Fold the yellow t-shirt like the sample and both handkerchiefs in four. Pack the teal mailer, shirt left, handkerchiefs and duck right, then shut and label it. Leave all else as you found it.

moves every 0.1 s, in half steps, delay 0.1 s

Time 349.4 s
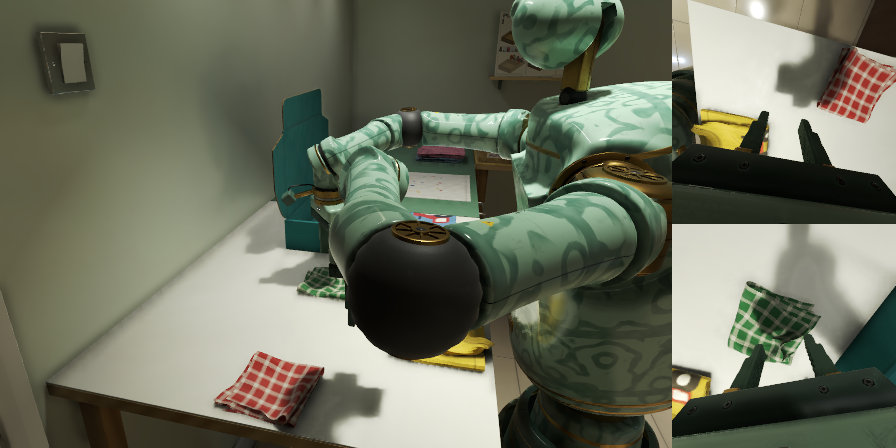C521 R497609474500600500454500589050e544549528 L512598392500600500403500525042e515542320

R505500504498464501500
R505500504500464500500
R505500504499464498497
R506502505499466498500
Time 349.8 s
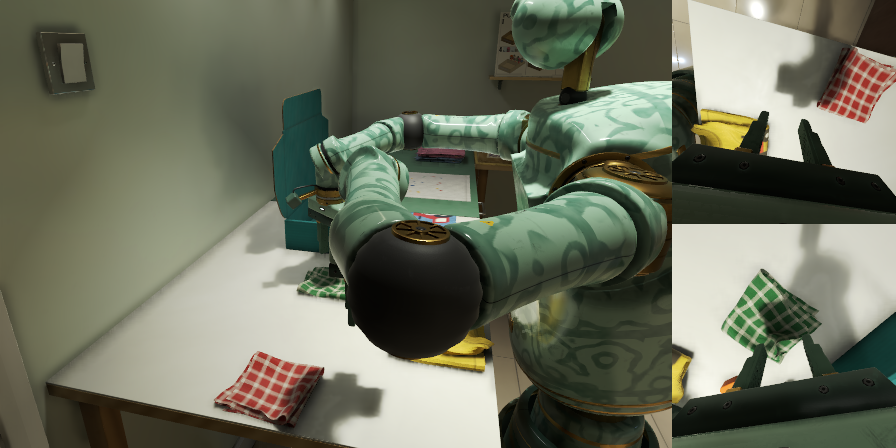C521 R497610475500600499434501575047e546551530 L512598392500600500403500525042e515542320

R508502507500466500500
R506502505500466500500
R506504505500466500497
R508506504500466500500
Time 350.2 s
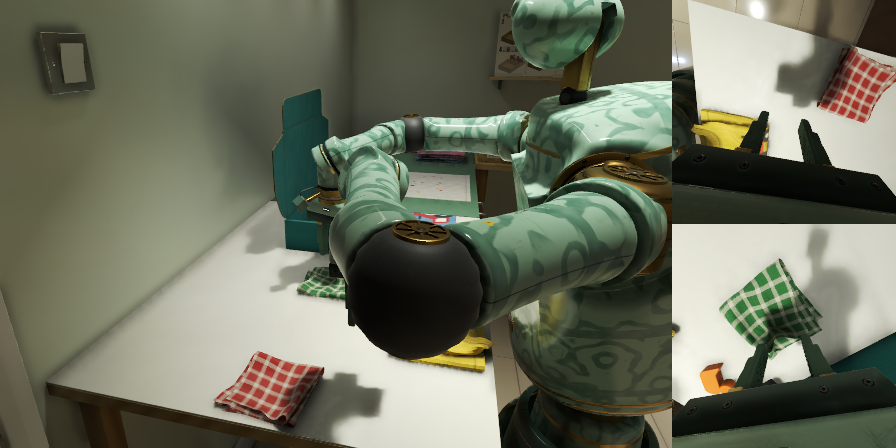C521 R499610476500600499418501557044e547553531 L512598392500600500403500525042e515542320

R508506504500464500500
R505506504499464498500
R504510502500468497500
R503512500500474500500
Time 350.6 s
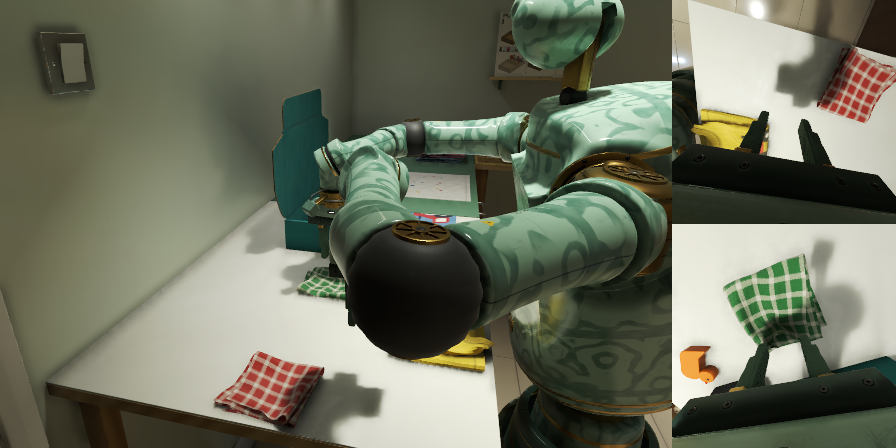C521 R500612477501600499406501534044e548556532 L512598392500600500403500525042e515542320

R502516499500480500497
R502522499
R500524500500496500500
R500520500
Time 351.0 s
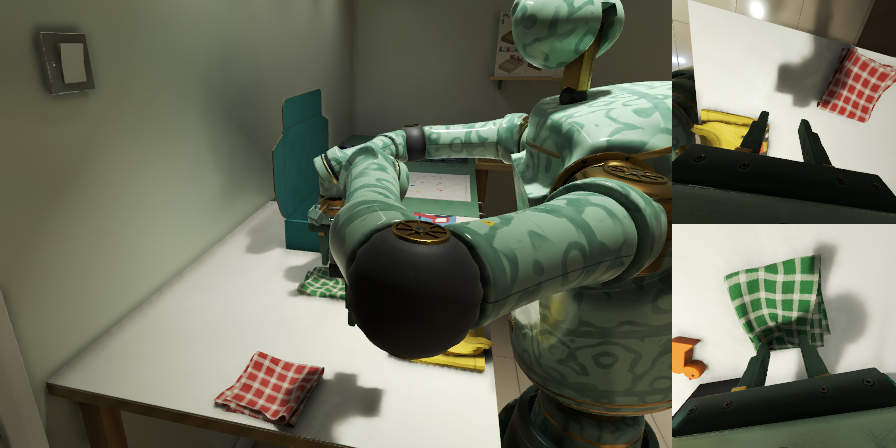C521 R500617477501600499403501525041e548559531 L512598392500600500403500525042e515542320

R501512502
R503506500
hold
hold
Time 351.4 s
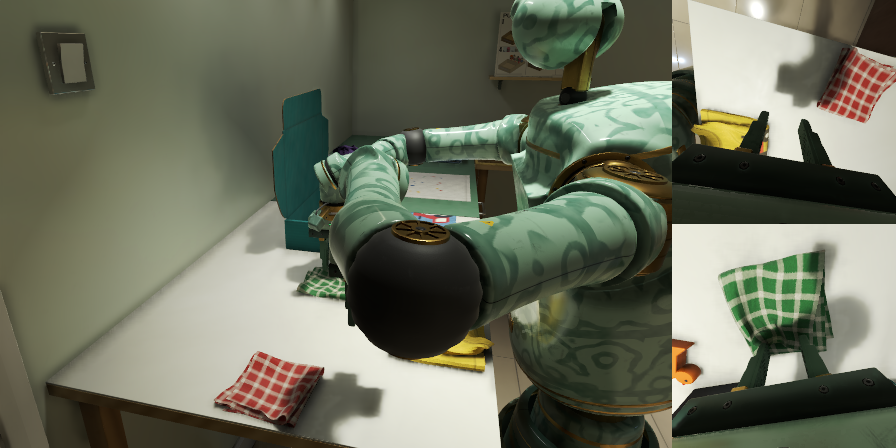C521 R500619477501600499403501525041e548561531 L512598392500600500403500525042e515542320

hold
R500502500
R500508500501502502500
R502510499
R503506500
hold
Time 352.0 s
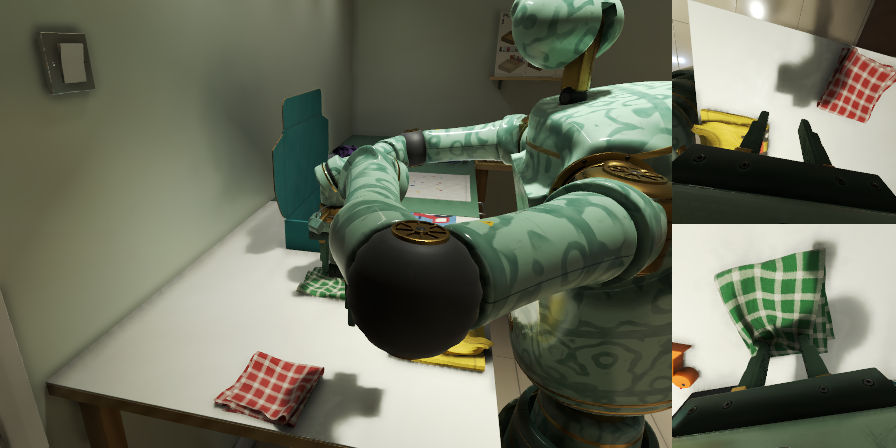C521 R500620477501600500403501526041e548562531 L512598392500600500403500525042e515542320

hold
R500500500
R500502500
hold
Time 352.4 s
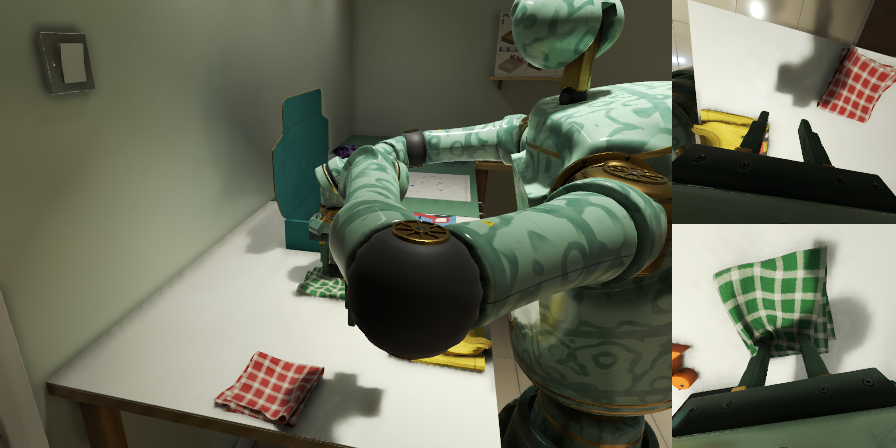C521 R500621478501600500403501526041e548562531 L512598392500600500403500525042e515542320

hold
R502500499
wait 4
R500502500
R501504502499498498500
R501506502
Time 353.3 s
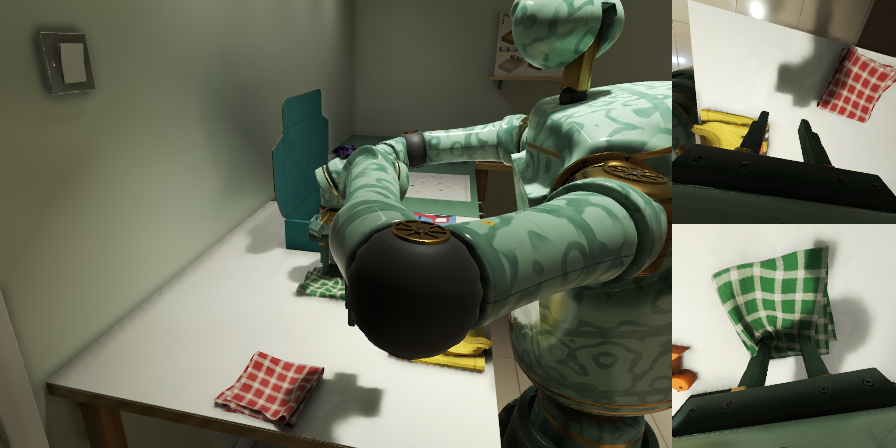C521 R500622478501600499403501525041e548562531 L512598392500600500403500525042e515542320

R501506502
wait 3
R502504499
hold
hold
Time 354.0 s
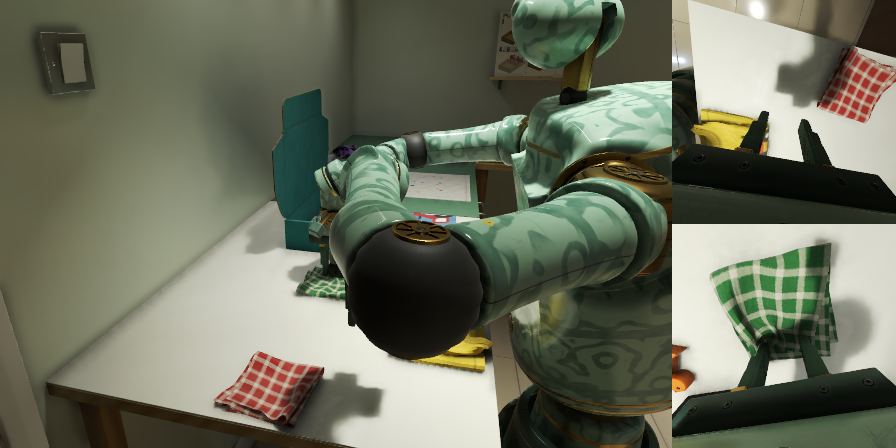C521 R500622477501600499403501525041e549563531 L512598392500600500403500525042e515542320

hold
hold
R501502502500500500500
R500504500501500502500
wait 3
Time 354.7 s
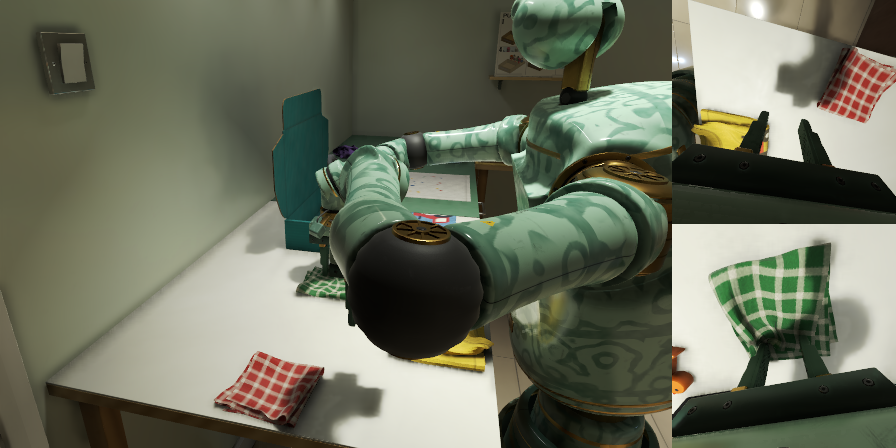C521 R500622478500600500403500525041e549563531 L512598392500600500403500525042e515542320

hold
hold
R503502500500500500500
hold
R500504500
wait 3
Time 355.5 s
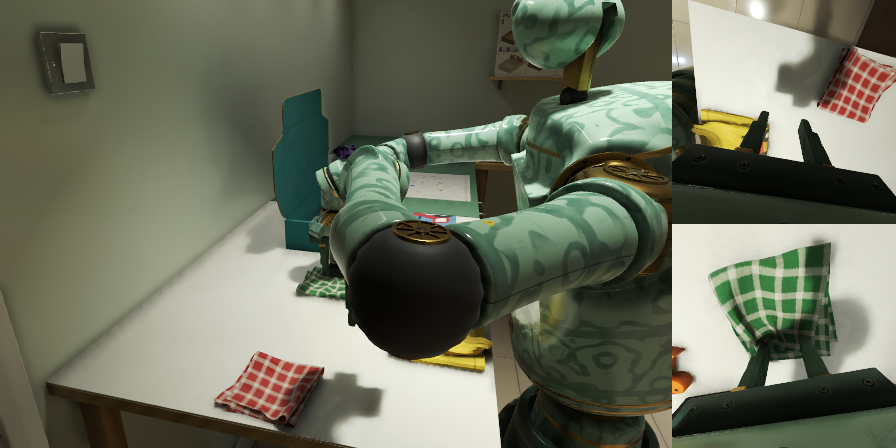C521 R500622478500600500403500525041e549563531 L512598392500600500403500525042e515542320

R502504499500500500506
hold
hold
hold
R500504500500500500506
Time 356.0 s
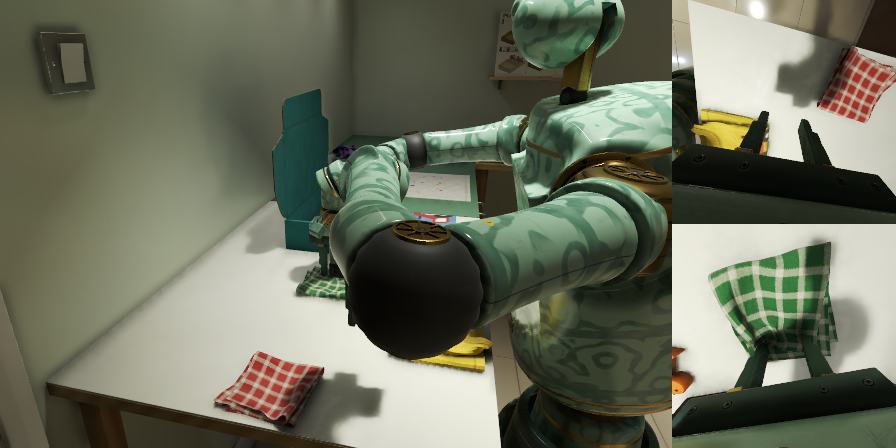C521 R500622478499600500403499525047e549563531 L512598392500600500403500525042e515542320

hold
hold
hold
R501502502500500500506
hold
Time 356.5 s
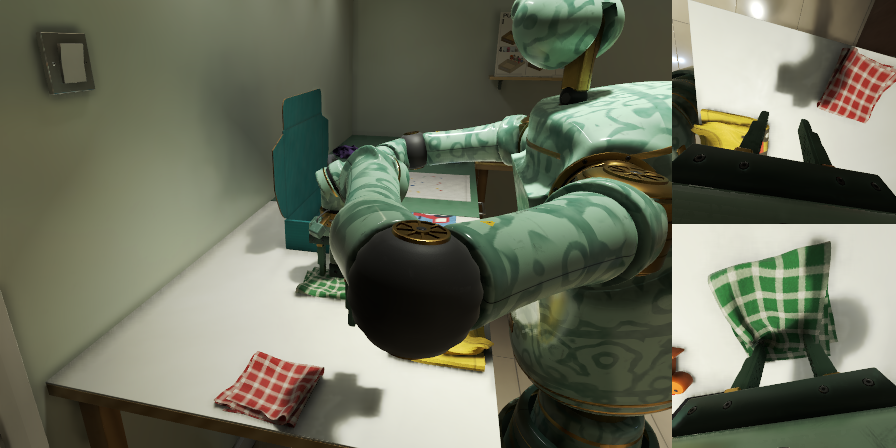C521 R499622478499600500403499525058e548563531 L512598392500600500403500525042e515542320

R500504500499500498506
hold
R500504500500500500506
hold
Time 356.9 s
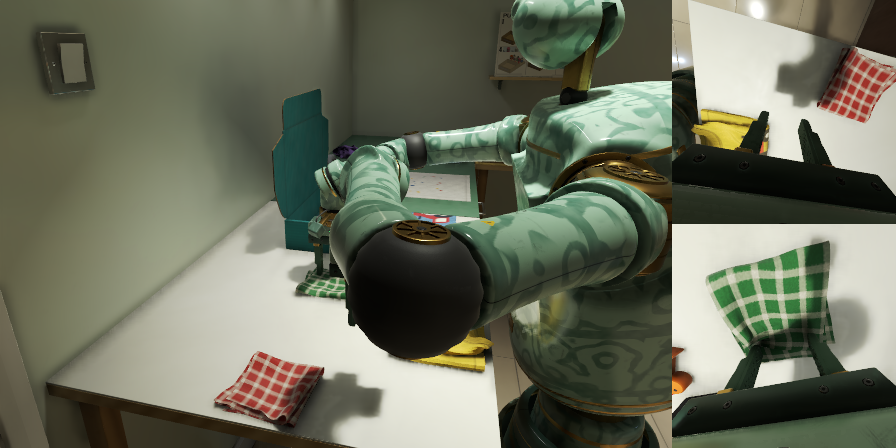C521 R499622478499600500403499525069e548563531 L512598392500600500403500525042e515542320

R503504500500500500505
hold
R500504500500500500507
hold
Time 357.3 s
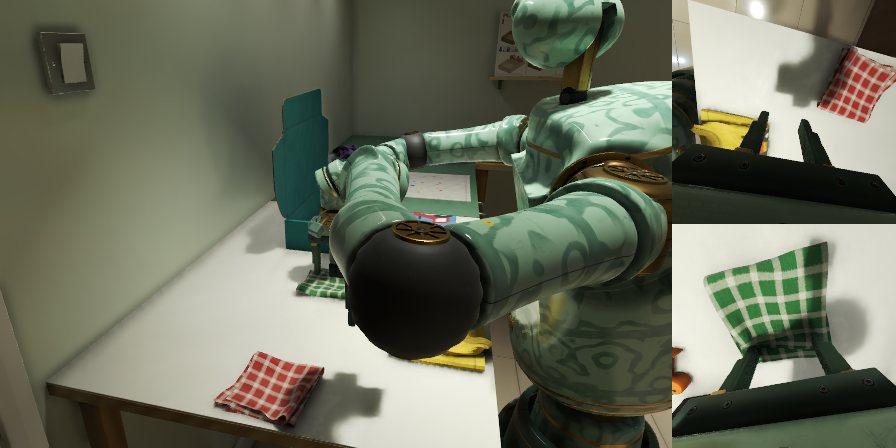C521 R499622478499600500403499525080e548563531 L512598392500600500403500525042e515542320

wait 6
R500502500 L501500502
R500498500 L502500503
R502496499 L503500508
R503492500499500498500 L506500511500500500503
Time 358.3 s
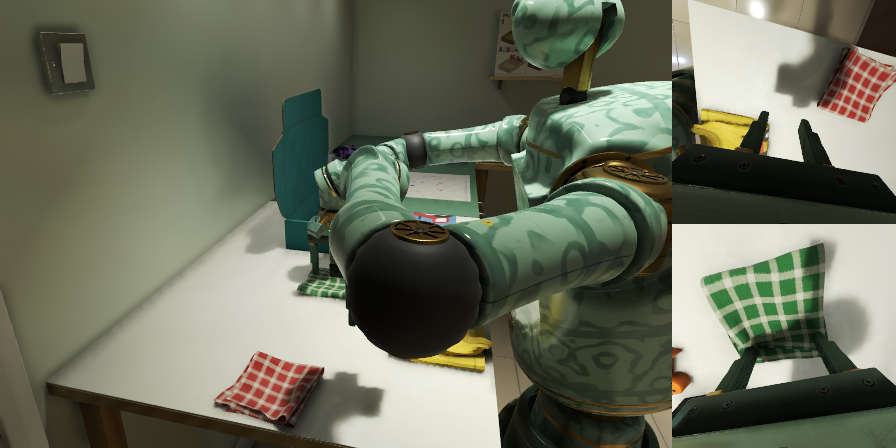C521 R499622478499600500403499525080e548563531 L513598393500600500403500525042e514542321

R501488502 L508500514
R500486500 L510500517502500499504e490492517
R500486500 L510500520e488492521
R502484499500502500497 L511502522e487498522
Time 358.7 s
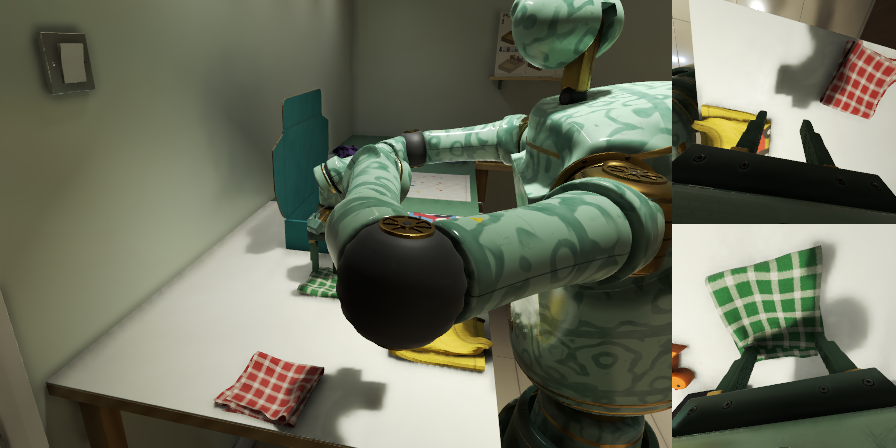C521 R499620478500600500403500525080e548561531 L514598396501600500403500525047e512541324

R500484497500512500500 L511502522e485508524
R499484496500522500495 L510502520500500500504e487506522
R497484492500528500500 L510502520
R496482488500530500494 L510502520500502497500
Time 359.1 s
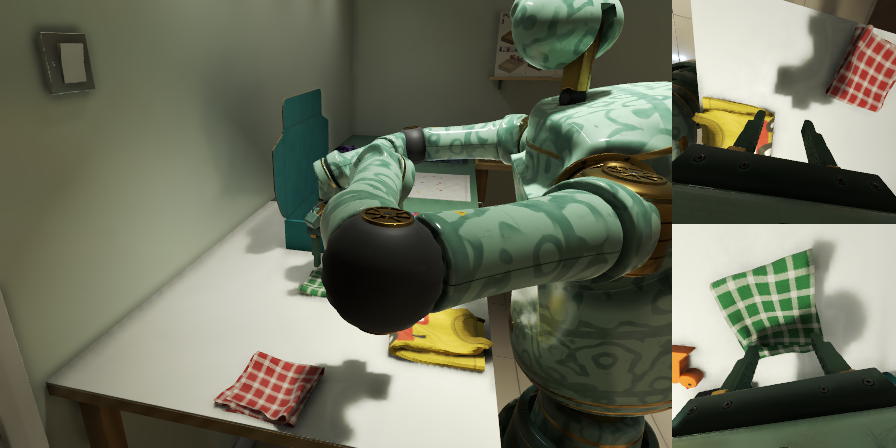C521 R499617477500600500406500535073e547558531 L516599401501600500403501525051e509542329

R496482485500532500500 L510504520
R495484484500534500495 L510504520499500496500
R496486481500534500500 L510502520
R494490482500532500496 L509502518500500497503
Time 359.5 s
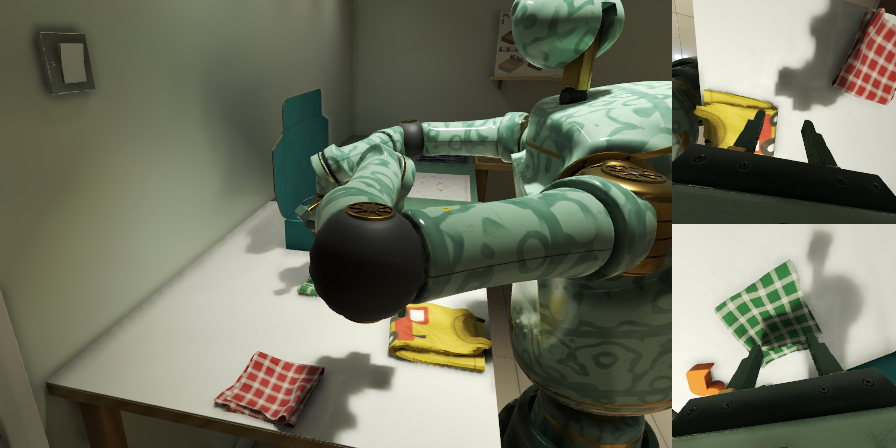C521 R497613473500600499419501559062e545554528 L518599406503600499403503525051e507543334

R495494484501532502500 L509504518500500497500
R495496484503534500500 L509504518499500496500
R496498485503536500500 L509504518
R498500484501536502495 L509504518499500496500
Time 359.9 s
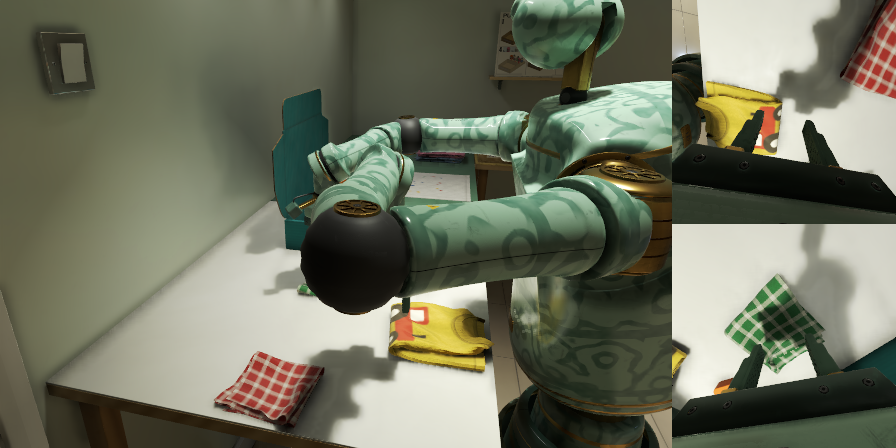C521 R496612470500600501434500575058e542552525 L520600409506600499403506525054e505544339

R497500482502534503500 L510504520
R495500484503534500500 L510504520499500496503
R495498484503536500500 L508506517
R496498485501536502495 L509506516499500496500
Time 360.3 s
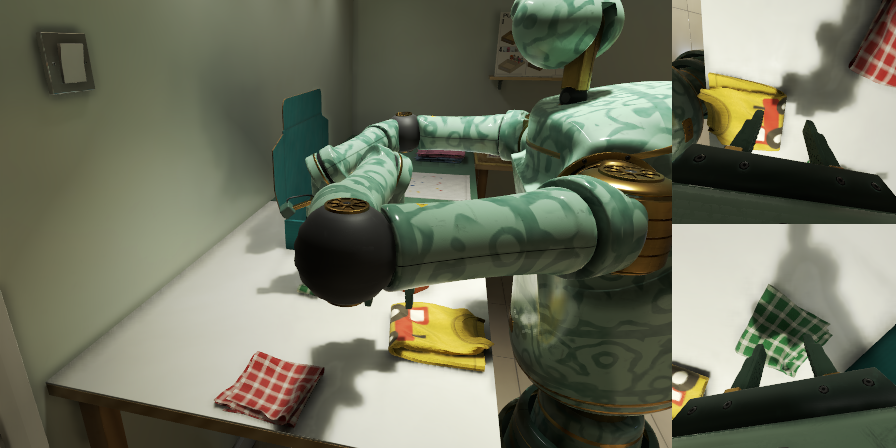C521 R495612467500600502455498589053e540549521 L522601413509600498404509525057e503545344

R498500484502534503500 L510506517
R495502484504534502497 L509504518499500498500
R495502484503536500500 L508506517500500497500
R496500481501536502500 L506506515499500496503
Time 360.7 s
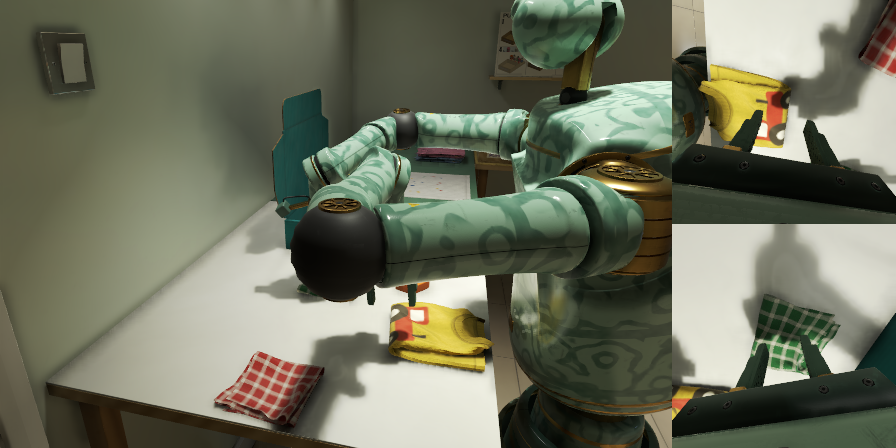C521 R494613463501600504483496599045e538547517 L523603417511599498404511525057e502547348

R497502482501536502500 L506506515499500496500
R497502482502534503495 L508506517
R495502484502532503500 L508506514500500497500
R496502485503530500500 L507504512
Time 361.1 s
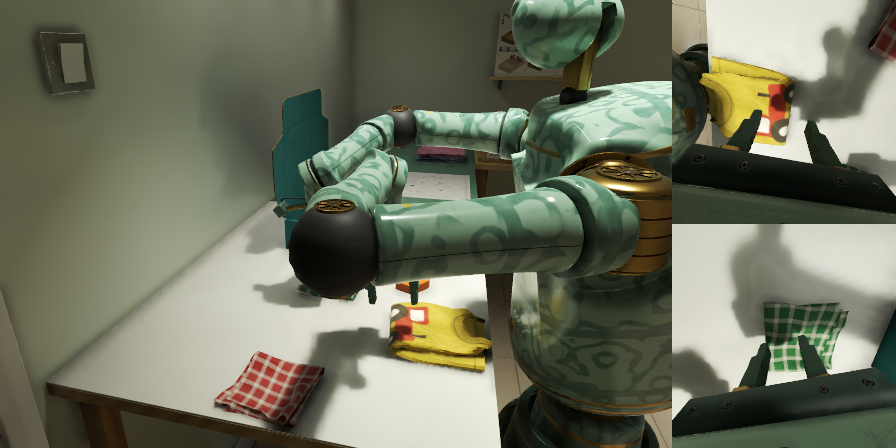C521 R493614459501600505509494599040e536545513 L525604421514599497404514525060e501548352

R498502487503524500500 L506504511499500498500
R500502490501518502500 L504504509499500498500
R500502493500512500500
R499500496500508500500 L502500503
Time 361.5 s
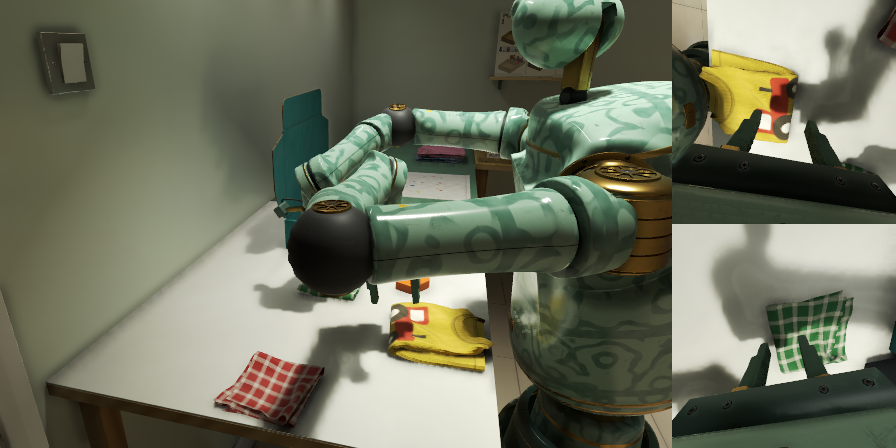C521 R493614457502600506523493597040e535544510 L525605422515599496404515525060e501549354

hold
hold
hold
R502500499500500500497 L502502499
R503502498 L501504502499498498496
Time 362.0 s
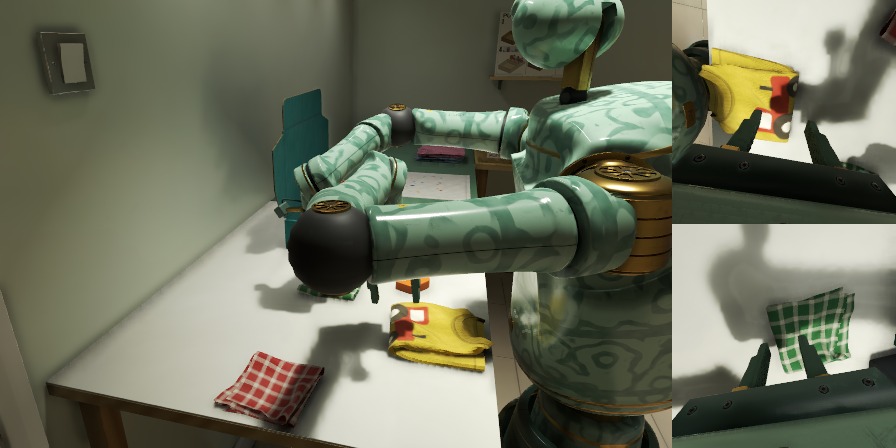C521 R493614457502600506525493597040e535544510 L526605423515599496404515525060e501549354

R504506499 L502510503499496498500
R504508499498500501500 L502516503500494500493
R504510499 L504522502500492500500
R503510498 L505524504500492500496
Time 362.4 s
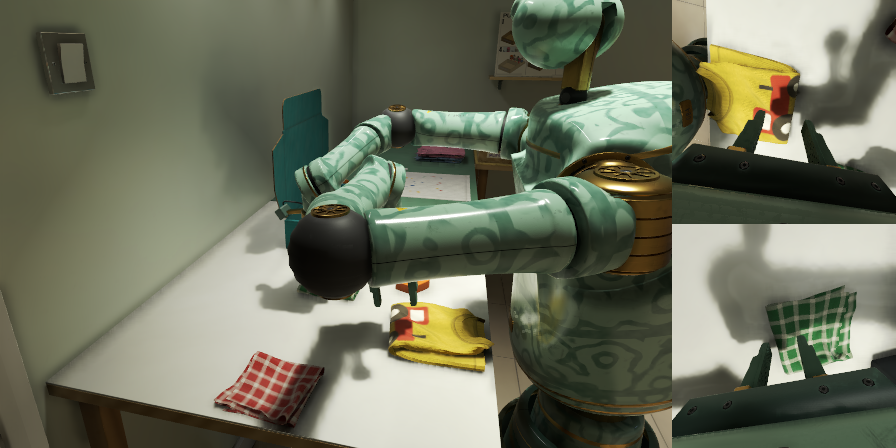C521 R493616456501600506525494597037e535545510 L526608423516599496404516521052e501552355

R504512499 L504526505500492500500
R504512499 L504528505500494500500
R504510499 L506530501
R502510499 L506528501
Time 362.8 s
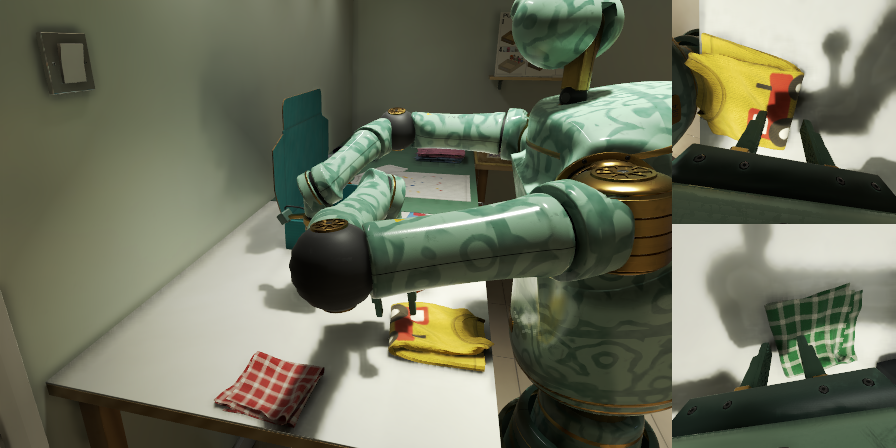C521 R494618456501600506525494597037e535547510 L526614424516599497403516517048e501556355

R502508499 L506520501
L504512502
R503500500 L503506500
hold
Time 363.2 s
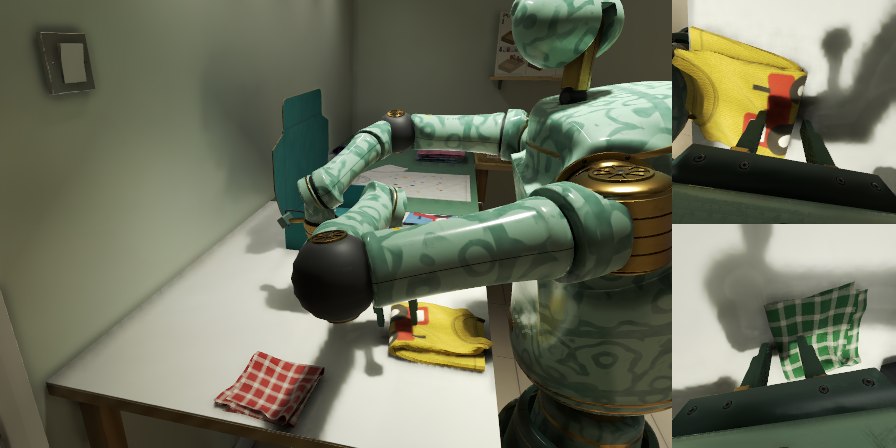C521 R494620456501600506525494597037e535547510 L527619424516599497403516517048e501558356

hold
hold
L500504500
L500516500501498502500
L500520500
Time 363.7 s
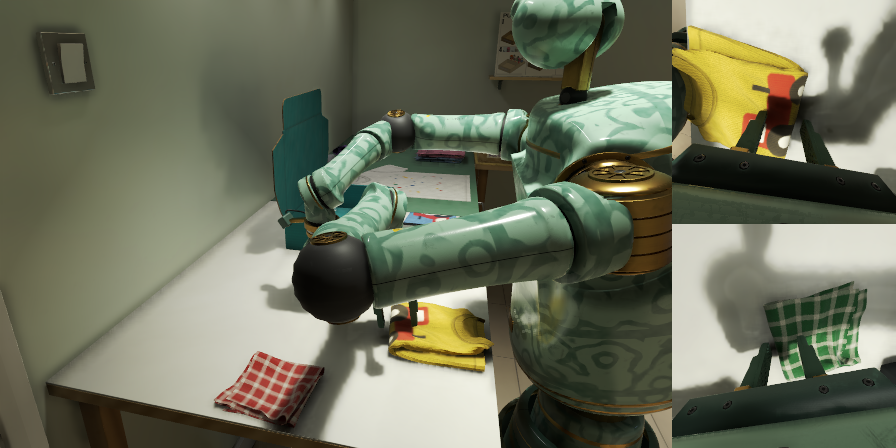C521 R494620456501600506525494597037e535547510 L527619424516599497403516517048e501559356

L500516500
L500510500
L502508499
hold
